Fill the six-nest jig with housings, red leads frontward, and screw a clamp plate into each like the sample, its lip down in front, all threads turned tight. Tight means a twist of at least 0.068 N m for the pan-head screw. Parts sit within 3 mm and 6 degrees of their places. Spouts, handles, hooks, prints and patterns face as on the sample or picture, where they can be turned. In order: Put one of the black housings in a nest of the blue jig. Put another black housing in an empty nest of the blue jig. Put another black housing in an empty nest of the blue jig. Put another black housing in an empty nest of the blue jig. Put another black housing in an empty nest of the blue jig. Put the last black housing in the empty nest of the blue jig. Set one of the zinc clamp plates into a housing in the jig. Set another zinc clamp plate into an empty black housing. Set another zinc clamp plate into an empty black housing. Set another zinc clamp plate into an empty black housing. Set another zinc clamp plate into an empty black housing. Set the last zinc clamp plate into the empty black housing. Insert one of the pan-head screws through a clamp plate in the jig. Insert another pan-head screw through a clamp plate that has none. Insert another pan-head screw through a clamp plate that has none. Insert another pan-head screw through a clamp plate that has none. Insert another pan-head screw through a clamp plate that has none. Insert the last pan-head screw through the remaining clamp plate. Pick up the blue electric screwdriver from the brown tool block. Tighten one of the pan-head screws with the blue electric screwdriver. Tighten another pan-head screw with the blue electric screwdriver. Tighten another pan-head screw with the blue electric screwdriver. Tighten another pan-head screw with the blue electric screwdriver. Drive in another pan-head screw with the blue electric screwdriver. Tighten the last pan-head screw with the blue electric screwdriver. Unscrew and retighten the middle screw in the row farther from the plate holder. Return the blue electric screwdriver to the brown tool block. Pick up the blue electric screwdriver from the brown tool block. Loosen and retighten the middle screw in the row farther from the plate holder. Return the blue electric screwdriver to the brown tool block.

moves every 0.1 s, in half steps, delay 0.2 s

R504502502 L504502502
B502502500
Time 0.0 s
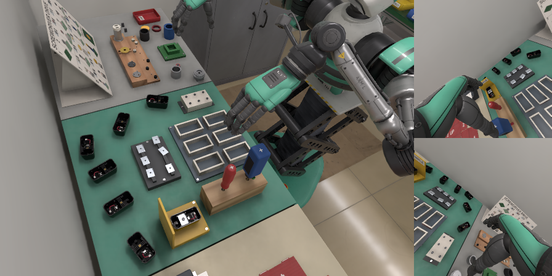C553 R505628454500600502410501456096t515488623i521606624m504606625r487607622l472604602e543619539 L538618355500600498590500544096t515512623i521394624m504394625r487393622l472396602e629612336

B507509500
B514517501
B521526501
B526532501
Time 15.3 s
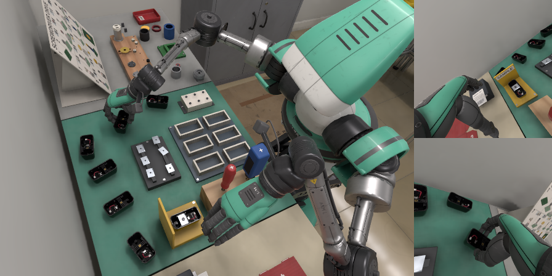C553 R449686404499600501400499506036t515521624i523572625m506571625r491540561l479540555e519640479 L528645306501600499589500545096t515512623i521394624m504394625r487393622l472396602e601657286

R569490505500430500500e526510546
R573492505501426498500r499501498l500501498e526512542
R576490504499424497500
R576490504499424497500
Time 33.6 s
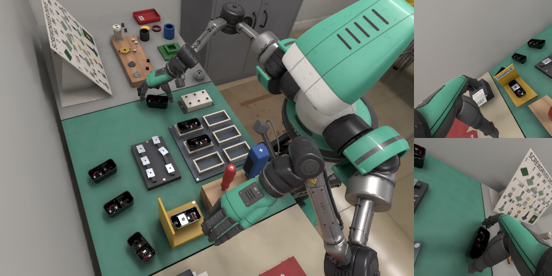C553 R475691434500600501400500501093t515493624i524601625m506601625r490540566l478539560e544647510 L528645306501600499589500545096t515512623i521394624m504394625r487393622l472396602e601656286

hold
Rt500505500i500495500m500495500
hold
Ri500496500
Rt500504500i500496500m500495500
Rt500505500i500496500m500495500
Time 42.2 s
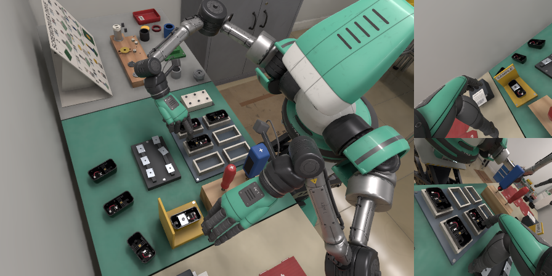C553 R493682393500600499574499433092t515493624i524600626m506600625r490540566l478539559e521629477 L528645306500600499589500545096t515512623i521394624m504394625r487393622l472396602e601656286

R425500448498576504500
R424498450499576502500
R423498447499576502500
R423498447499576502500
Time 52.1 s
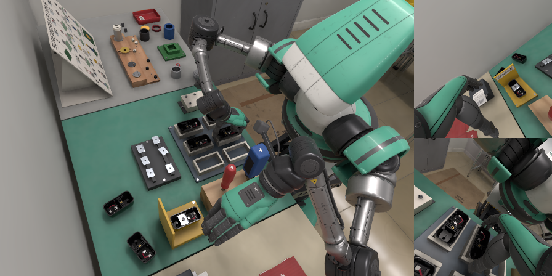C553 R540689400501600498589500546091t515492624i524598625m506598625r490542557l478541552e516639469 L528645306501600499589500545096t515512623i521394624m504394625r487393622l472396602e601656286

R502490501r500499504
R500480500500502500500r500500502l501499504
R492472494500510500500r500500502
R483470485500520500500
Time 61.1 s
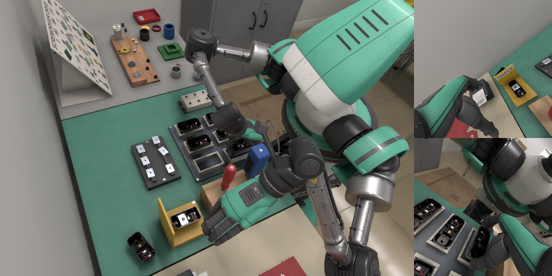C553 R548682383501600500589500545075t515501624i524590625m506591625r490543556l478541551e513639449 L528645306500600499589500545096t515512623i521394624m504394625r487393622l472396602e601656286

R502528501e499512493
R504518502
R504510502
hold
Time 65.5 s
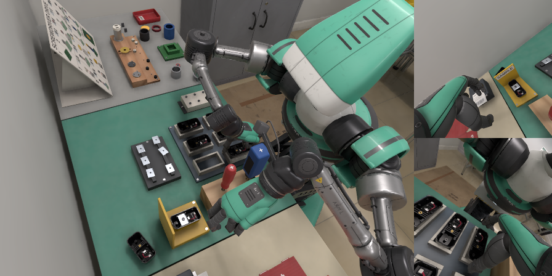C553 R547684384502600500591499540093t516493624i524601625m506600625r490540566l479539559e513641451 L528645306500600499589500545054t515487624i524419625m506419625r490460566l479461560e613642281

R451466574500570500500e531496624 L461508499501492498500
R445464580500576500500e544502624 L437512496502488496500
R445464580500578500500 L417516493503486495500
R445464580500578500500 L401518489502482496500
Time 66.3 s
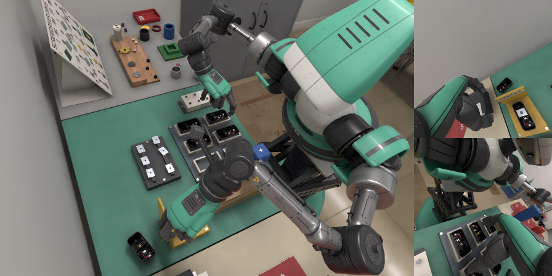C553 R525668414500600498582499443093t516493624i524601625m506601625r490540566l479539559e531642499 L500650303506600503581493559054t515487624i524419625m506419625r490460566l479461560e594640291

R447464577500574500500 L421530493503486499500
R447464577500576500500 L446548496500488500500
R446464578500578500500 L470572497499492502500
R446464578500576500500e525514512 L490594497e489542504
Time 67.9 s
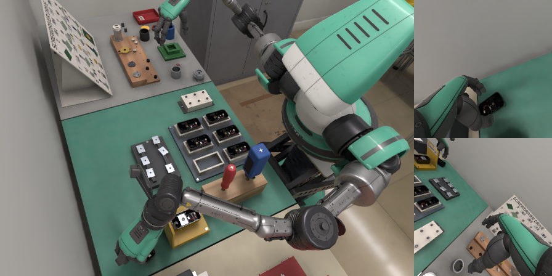C553 R487646466500600500424500435093t516493624i524601625m506601625r490540566l479539559e560651519 L477684300508600506572490569054t515487624i524419625m506419625r490460566l479461560e578649305

hold
R504500500500500500500
L507500504
L508502502
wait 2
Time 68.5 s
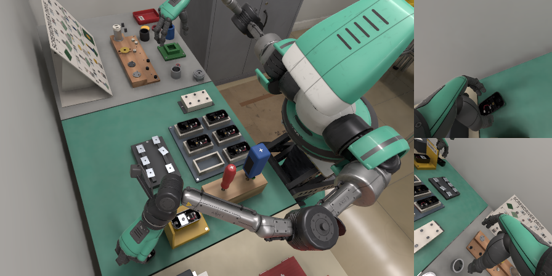C553 R487646466500600500424500435093t516493624i524601625m506601625r490540566l479539559e560651519 L478684300508600506572490569054t515487624i524419625m506419625r490460566l479461560e578649304

L505500503
hold
L505504503
L505510503
L505520503500498500500
L504530502
L504534502
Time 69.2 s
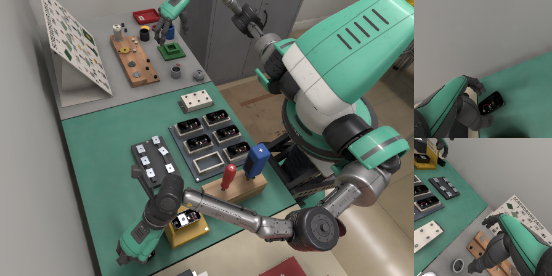C553 R487646466500600500424500434093t516493624i524601625m506601625r490540566l479539559e560651519 L478685300508600506572490569054t515487624i524419625m506419625r490460566l479461560e578650304

L505526503
L506514501
hold
hold
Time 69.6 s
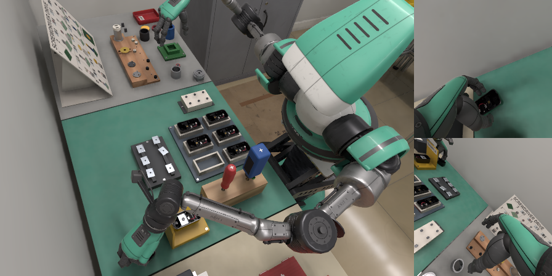C553 R487646466500600500424500434093t516493624i524601625m506601625r490540566l479539559e560651519 L478691300508599506571490570054t515487624i524419625m506419625r490460566l479461560e579653304

hold
Lt500494500i500505500m500505500
hold
Li500505500m500505500
Lt500496500i500505500m500505500
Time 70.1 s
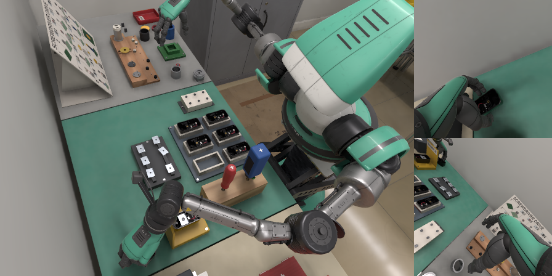C553 R487646466500600500424500434093t516493624i524601625m506601625r490540566l479539559e560651519 L478692300508600506571490570049t515485624i524421625m506421625r490460566l479461560e579653304

Li500505500m500505500
Lt500497500i500504500m500505500
Lt500501500i500504500m500501500
Lt500497500i500501500m500501500r500500499l500500499
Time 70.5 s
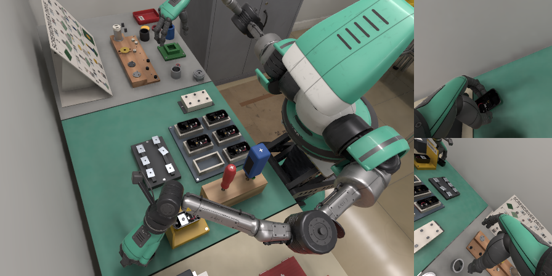C553 R487646466500600500424500434093t516493624i524601625m506601625r490540566l479539559e560651519 L478692300508600506571490570039t515481624i524427625m506427625r490460566l479461560e579653304

Lt501490498i499503499m500504498r500500497l500500497
Lt501482497i499506499m500508498l501500497
L504496502r500500497
L504486502t501484497i499508499m500509498r500500497l501499497
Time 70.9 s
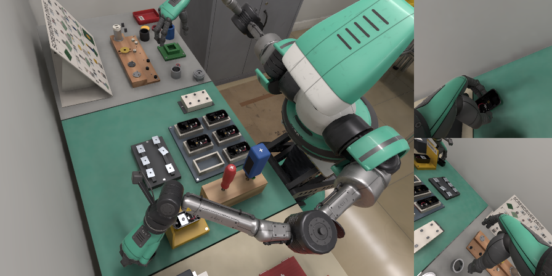C553 R487646466500600500424500435093t516493624i524601625m506601625r490540566l479539559e560651519 L478692300508600506571490570037t515480624i524428625m506428625r490460565l478461558e579653304

L505464503i499509498m499510497r500500497
L505442503r500500497
L505418503r500500497l500500498
L506402505
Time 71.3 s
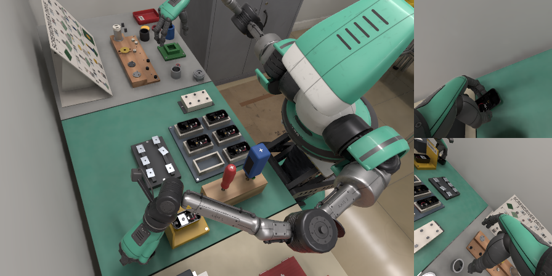C553 R487646466500600500424500435093t516493624i524601625m506601625r490540566l479539559e560651519 L478687300508600506571490570036t515478624i523428625m506428625r490460561l479460555e578652304

L506394505t501484496m500509497r500499497l500500498
L509392504500498500500e476434549
L517398515500492500500
L528404534500484500500t500483497r499499499l500499499
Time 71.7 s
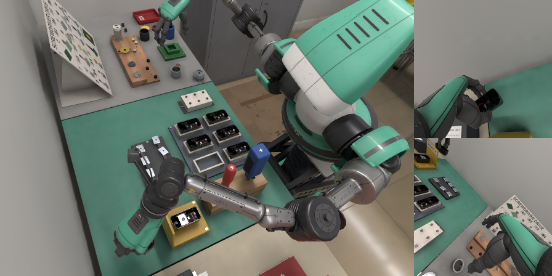C553 R487646466500600500424500435093t516493624i524601625m506601625r490540566l479539559e560651519 L478666300508599506571490570036t515479624i523428625m506428625r491460558l479460553e576642307

L542428556500472500500
L553460575500462500500
L560484587500456500500t501483496r500499499l500499499e494490517
L564496591500452500500e492480521
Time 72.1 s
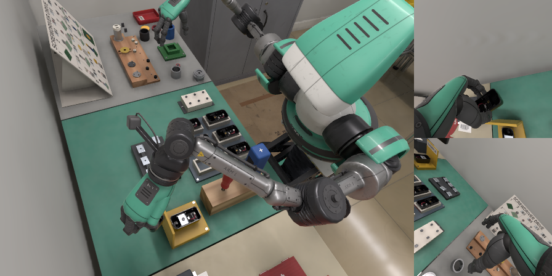C553 R487646466500600500424500434093t516493624i524601625m506601625r490540566l479539559e560651519 L484647309506600508559490580036t515479624i523428625m506428625r490459557l478459552e575631312

L566502592501452498500e497464525
Re486494493 L565504594501452498500e506440534
L566504592501452498500e510422547
L567500591501450498500e513420560
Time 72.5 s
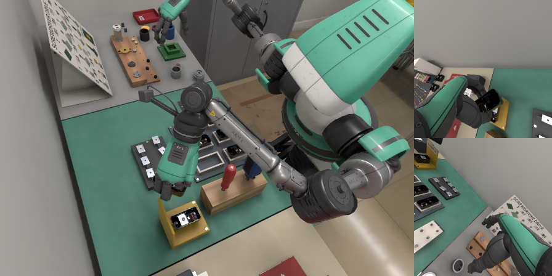C553 R487646466500600500424500434093t516493624i524601625m506601625r490540566l479539559e560651519 L496646328503600509529490595036t515479624i523428625m506428625r490458556l478458551e577626313

L565502590501450498500e511432570
L565502590501452498500e508442575
L565508590501452498500e504456578
L563514591500452500500e502470574
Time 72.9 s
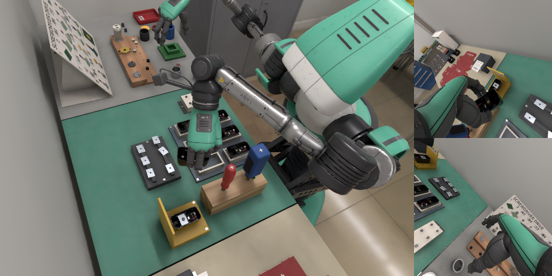C553 R487646466500600500424500435093t516493624i524601625m506601625r490540566l479539559e560651519 L508646348499600509494491599036t515479624i523428625m506428625r490458556l478458551e581608323

L554536580500458500500
R502500501 L544566561501468498500e464532514
L528594538501480498500e450562484
L513608515501490498500e446580469
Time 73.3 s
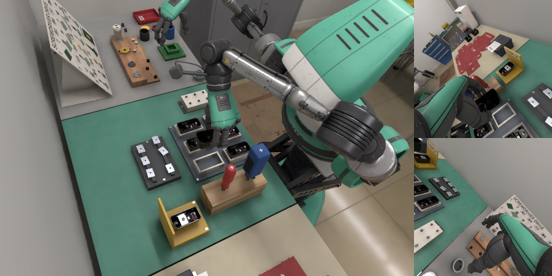C553 R487646466500600500424500434093t516493624i524601625m506601625r490540566l479539559e560652518 L520651366496600508463491593036t515479624i523428625m506428625r490458556l478458551e584599336

L505604504e451580472
L504590502
L506568501
L504544500
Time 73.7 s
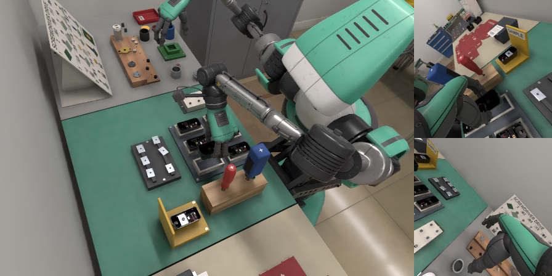C553 R486646466500600500424500434093t516493624i524601625m506601625r490540566l479539559e560651519 L522672369496600508457491590036t515479624i523428625m506428625r490458556l478458551e576611332

L502522501502500501500
L502510501
hold
hold
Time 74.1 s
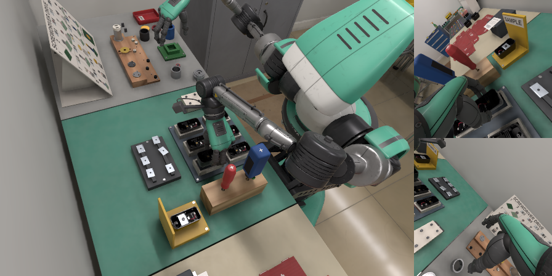C553 R487646466500600500424500435093t516493624i524601625m506601625r490540566l479539559e560651519 L522680369496600509457490590036t515479624i523428625m506428625r490458556l478458551e573616330

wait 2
L504508502
L505518504
L505528504
L504532502e485536495
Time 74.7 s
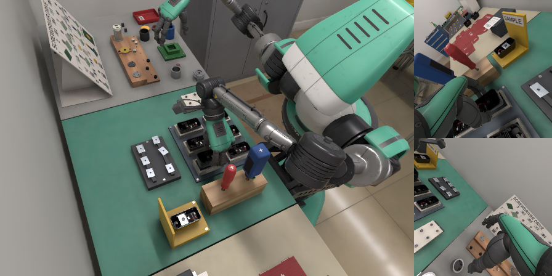C553 R487646466500600500424500435093t516493624i524601625m506601625r490540566l479539559e560651519 L522682369496600509457490590036t515479624i523428625m506428625r490458556l478458551e573616330

L504526500e487532494
L504518500e490518502
Le494510504
L504502502
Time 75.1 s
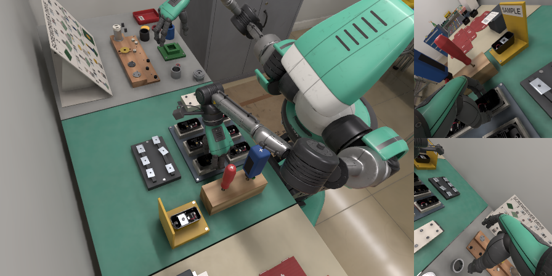C553 R487646466500600500424500435093t516493624i524601625m506601625r490540566l479539559e559652518 L522688369496600509457490590036t515479624i523428625m506428625r490458556l478458551e571621329

hold
hold
hold
hold
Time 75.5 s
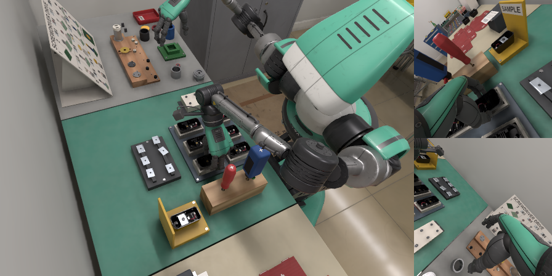C553 R487646466500600500424500435093t516493624i524601625m506601625r490540566l479539559e560651519 L522688369496600509457490590036t515479624i523428625m506428625r490458556l478458551e571621329

Lt500491498i500504499m500504499
Lt501500500i500501500m500501500
Lt500501500i500499500m500499500
Lt500501500i500498500m500498500
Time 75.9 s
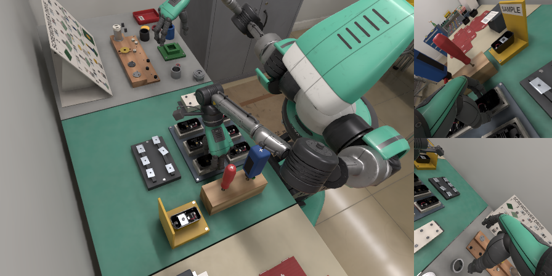C553 R487646466500600500424500434093t516493624i524601625m506601625r490540566l479539559e560651519 L522688369496600509457490590037t515479624i523428625m506428625r490458556l478458551e571621329

Lt500501500i500497500m500497500
Lt500502500i500497500m500497500
Lt500507500i500493500m500493500r500500503l501502502
Lt500506500r500501504l500501503
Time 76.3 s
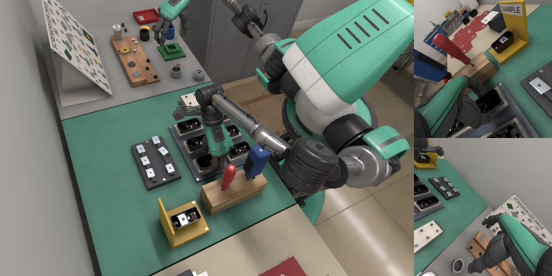C553 R487646466500600500424500434093t516493624i524601625m506601625r490540566l479539559e560651519 L522688369496600509457490590041t515481624i523425625m506425626r490458556l478458551e571621329

Lr500502508l501502506
Ll500501504
hold
Lr500500502l500500502
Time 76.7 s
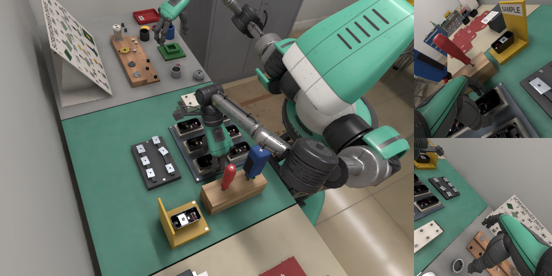C553 R487646466500600500424500434093t516493624i524601625m506601625r490540566l479539559e560651519 L522688369496600509457490590053t515487624i524419625m506419626r490460562l479460555e571621329

L504496502r500500502
L504486502
L504478502l500500501
L503476499
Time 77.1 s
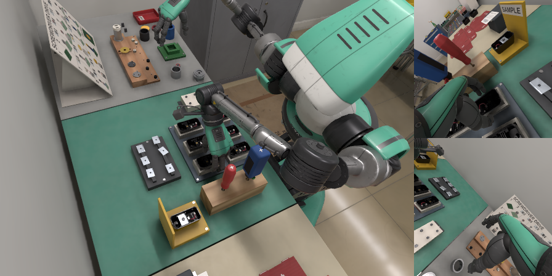C553 R487646466500600500424500434093t516493624i524601625m506601625r490540566l479539559e560651519 L522687370496600509457490590054t515488624i524419625m506419626r490460565l478460558e571620329

L502482501
Ll501500501
L504498502
hold
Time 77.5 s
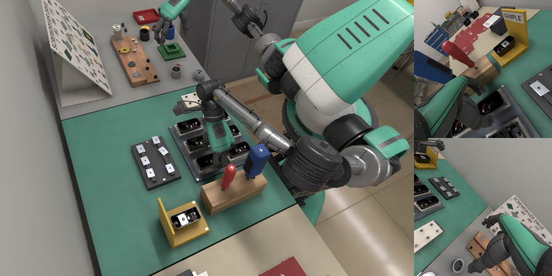C553 R487646466500600500424500434093t516493624i524601625m506601625r490540566l479539559e560651519 L522683369496600509457490590054t515488624i524419625m506419626r490460566l478460559e572619329

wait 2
R504498502 L503498499
R504490502e492476498 L504490502e496510500
R504478502499500502500e498462499 L504478502
R506468501e500448500 L505468503e499496502
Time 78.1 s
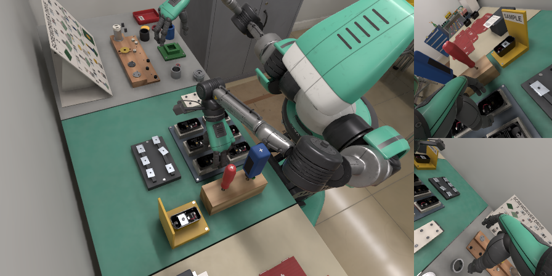C553 R487645466500600500424500435093t516493624i524601625m506601625r490540566l479539559e560651519 L522682369496600509457490590054t515488624i524419625m506419626r490460566l479460559e572618329

R507464504e501438503 L505464503e500494504
R504456502e501428503 L504456502e505480509
R504448502e497424501 L504450502499500502500e508470511
R504444502499500502500e490428497 L504446502e508470511
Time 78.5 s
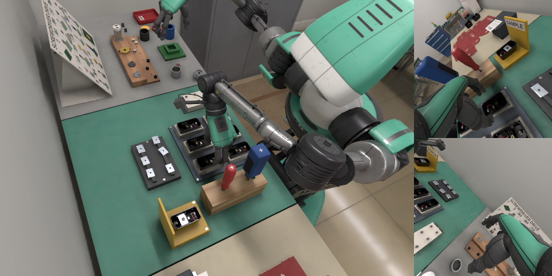C553 R487639466499600500424499435093t516493624i524601625m506601625r490540566l479539559e563642520 L523675370496600509457490590054t515488624i524419625m506419626r490460566l479460559e573616329

R503448499e485436495 L502448501e507470512
R503460499e485446495 L502458501e506472514
R502466501e485454495 L504466502e506476514
R501470503e483458494 L504470502e505478512
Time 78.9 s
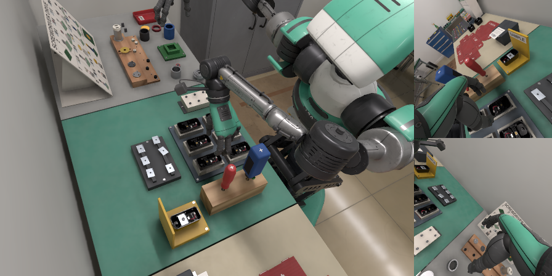C553 R488626466499600500424499435093t516493624i524601625m506601625r490540566l479539559e565627521 L523663370495600508457490590054t515488624i524419625m506419626r490460566l479460559e576607331

R504468502e479460492 L504470502e505480513
R504468502e479462492 L504468502e505478513
R502474501e479466492 L504474502e505482513
R502472501e478466491 L504472502e505480513
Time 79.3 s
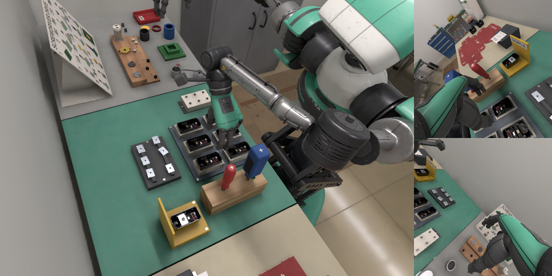C553 R487619466499600500424499435093t516493624i524601625m506601625r490540566l479539559e567618522 L523656370495600508457491590054t515488624i523419625m506419626r490460566l479460559e578600333

R504470502e479462492 L504470502e505480513
R504468502e480460490 L504466500502500501500e505478513
R504466502e477460489 L504466500e504478515
R503464499500500500500e477460489 L503464499e505474518
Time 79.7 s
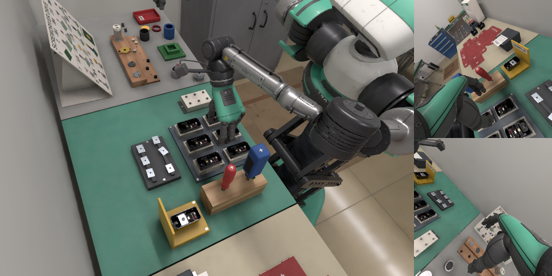C553 R487612466499600500424499435093t516493624i524601625m506601625r490540566l479539559e567610523 L523649370495600508457491590054t515488624i524419625m506419626r490460566l479460559e579594335

R502466501e478458489 L504466502e504474520
R502462501e478456489 L504464502e504472520
R504462502500500500500e477454489 L504462502e503470521
R504460502e477454489 L504460500e503468521
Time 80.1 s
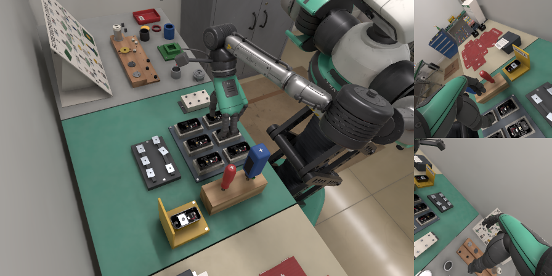C553 R487605466499600500424499435093t516493624i524601625m506601625r490540566l479539559e568601523 L523641370495599509457490590054t515488624i523419625m506419626r490460566l479460559e581586336

R502460501e476454486 L504460500e503468521
R502460501e476454486 L504460500e503468521
R502460501500500500500e476456486 L504462502e501470521
R502462501e474458485 L504462502e500472522
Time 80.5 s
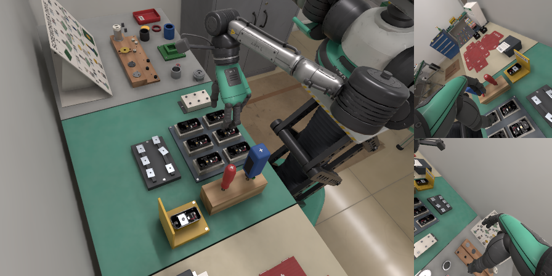C553 R487596466499600500424499435093t516493624i524601625m506601625r490540566l479539559e568591523 L523632369495600509457490590054t515488624i524419625m506419626r490460566l479460559e583578338

R502464501e474460485 L504462502501500498500e500474522
R504466502e474462485 L504466500e499474520
R504468502500500500500e474464485 L504468500e500476518
R502474501e476466486 L506474501e498480517
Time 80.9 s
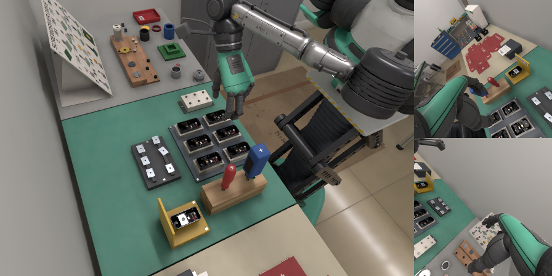C553 R487587466499600500424499435093t516493624i524601625m506601625r490540566l479539559e568582523 L522624370496600509457490590054t515488624i523419625m506419626r490460566l479460559e585570340

R503482499e479466488 L506482501e498484519
R504492502e479478488 L504492502e496494518
R504498502500500500500e476492486
Re472502484 L504504500
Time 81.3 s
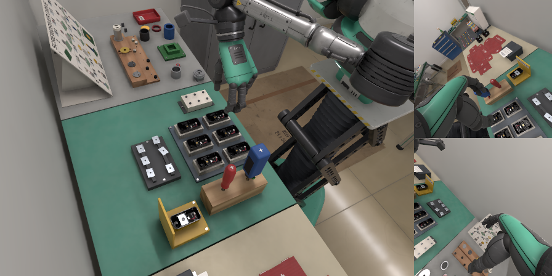C553 R487581466500600500424500434093t516493624i524601625m506601625r490540566l479539559e569575523 L523618369496600509457490590054t515488624i523419625m506419626r490460566l479460559e586563341

L504500500
hold
hold
Rm500499500
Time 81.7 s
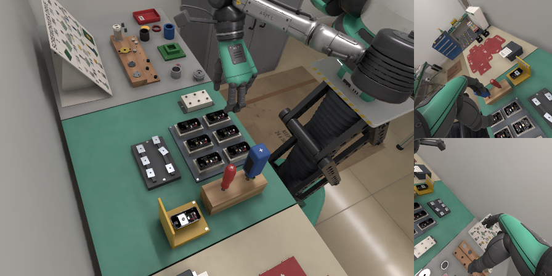C553 R487581466500600500424500434093t516493624i524601625m506601625r490540566l479539559e569574523 L522618369496600509457490590054t515488624i523419625m506419626r490460566l479460559e586563342

Rt499499500i497501500m499484498
Rt499497499i494503499m498460485
Rt500496499i493504499m499448461
Rt500496499i494503499m501461455
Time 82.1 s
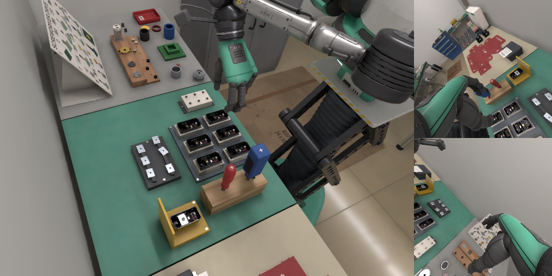C553 R487581466500600500424500434090t515492624i522602625m506591624r490540566l479539559e569574523 L522618369496600509457490590054t515488624i524419625m506419626r490460566l479460559e586563342

Ri497502499m501482466
R504500502m501496485
Rm500499494
hold
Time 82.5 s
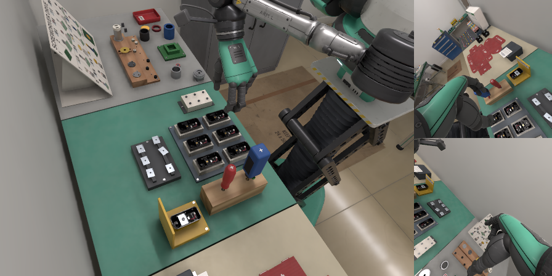C553 R487581466500600500424500434071t515488623i516604624m506544578r490540566l479539559e569574523 L522618369496600509457490590054t515488624i523419625m506419626r490460566l479460559e586562342

R504504497t500505502i499495501m500500499 L508504497500504500500
R504512491498502499500t500511502i499490501 L512506488500512500500
R504524478t500511501i500489500 L523512471498524499500e510494471
R506540461498504499500t500512500 L534520452498538499500e524478447
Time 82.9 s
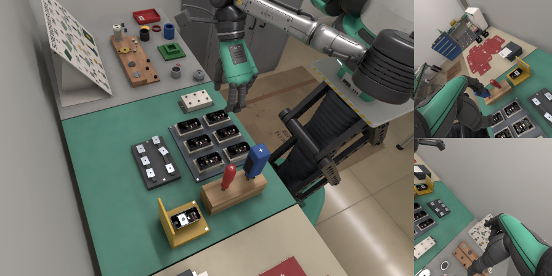C553 R487582465500600500424500435066t515490624i515598626m506543574r490540566l479539559e569574523 L523618369497600509459490591054t515488624i524419625m506419626r490460566l479460559e586562341

R506554443498506499500t500510500i500499498 L546528433498552499500e540476422
R506566432498506499500t500511500i500496499 L555532420497564501500
R507574426498506499500t500512500i500490500 L559538415496572500500
R506574423496506498500t500510500i500489500 L561536416496574500500
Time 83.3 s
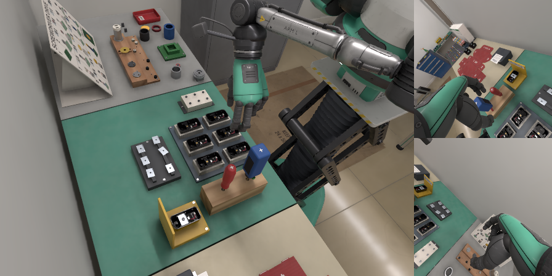C553 R487591456501600499422500437047t515504625i515590626m506543574r490540566l479539559e569574523 L530623358499600508490492599054t515488624i524419625m506419626r490460566l479460559e592557328

R506576423496508498500t500510500i500489500 L561536416497572501500
R506576425496508498500t500509500i500488500 L561536416497572501500
R507576426498506499500t500509500i500488500 L563536417497574501500
R506574425497506501500t500509500i500487500 L563536417499574502500
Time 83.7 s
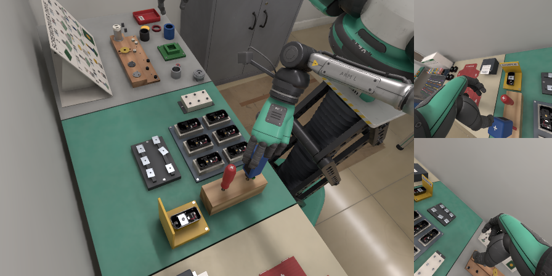C553 R488607439503600497419501441028t515517625i515577626m506543574r490540566l479539559e564576520 L542630339502600505543495590054t515488624i523419625m506419626r490460566l479460559e611557305

R506574423496506500500t500510500i500494500 L561536416498572504500
R506574425496508498500t500510500i500493500 L561536416499572506500
R505576427496508498500t500503499i500495499e442532436 L556534423500566504500
R506576425497508501500t501507498i502488497m500500498r500501498l500500499e447532436 L548530434500556504500
